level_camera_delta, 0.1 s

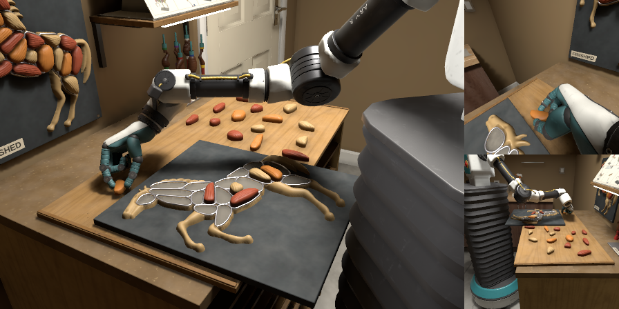R -242 437 690, 2 77 -64, -100 0 -3, 7, tips 15 31 123, 16 63 124, 6 44 68, -10 40 60, -21 39 55. Base. Camera 471, -1 47 88, 100 1 0

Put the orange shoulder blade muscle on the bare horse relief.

R501489499500500500493t501507498i501493498m500500497r500500499l500500499 B500500500
